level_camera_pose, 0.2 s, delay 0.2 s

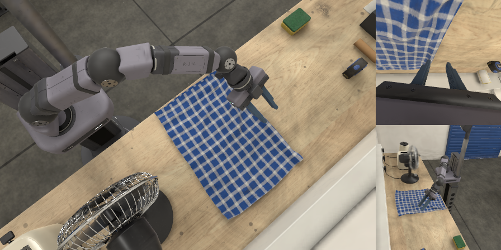R 264 856 269, 62 72 -32, 63 -20 75, 48. Camera 926, 0 97 26, 100 0 0
R566714317562572468563480575048

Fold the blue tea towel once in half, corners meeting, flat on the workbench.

R576716300568565465560479577048
